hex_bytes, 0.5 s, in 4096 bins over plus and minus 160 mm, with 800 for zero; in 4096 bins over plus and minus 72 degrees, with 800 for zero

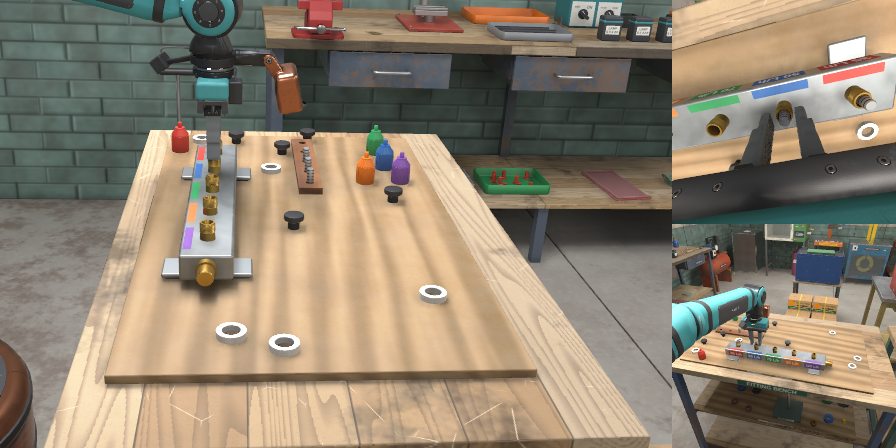R -176 428 1278, 0 100 0, -10 0 99, 26. Camera 525, 2 40 92, 100 -5 0

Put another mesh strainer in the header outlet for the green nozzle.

5B9A25632800800800C3B
